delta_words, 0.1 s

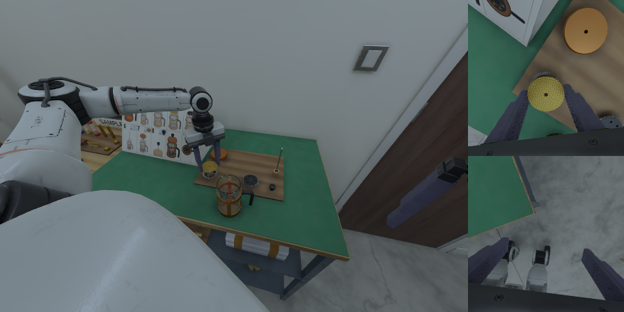R 331 258 90, 0 100 0, 74 0 -67, 128. L -98 424 450, 0 100 0, 87 0 49, 61. Base. Head 42 40. Camera 492, 0 64 77, 100 0 0

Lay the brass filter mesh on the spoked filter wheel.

R right 0 L left 2 up 1 tipaway 0 close 4 B500500500 E499500
